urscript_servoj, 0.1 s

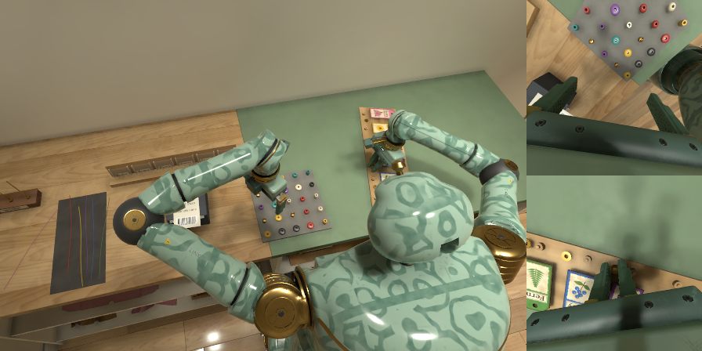R joints 80 48 -67 105 120 -113 -14, 511 -214 22, -5 16 -99, 97 23 -1, 13. L joints 132 53 -98 129 -104 110 -20, 400 202 184, 0 -1 -100, -86 -50 0, 110. Torso joints 204. Base. Camera 16 305 964, 49 -13 -86, -21 -98 2
servoj([1.3890, 0.8400, -1.1648, 1.8278, 2.0887, -1.9647, -0.2358]) # right
rq_move(224) # right
servoj([2.3114, 0.9261, -1.7065, 2.2515, -1.8101, 1.9275, -0.3578]) # left
rq_move(0) # left
set_torso([0.204])
set_base([0.000, 0.000, 0.0000])

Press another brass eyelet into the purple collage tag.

servoj([1.4027, 0.8440, -1.1661, 1.8316, 2.1053, -1.9738, -0.2281]) # right
rq_move(239) # right
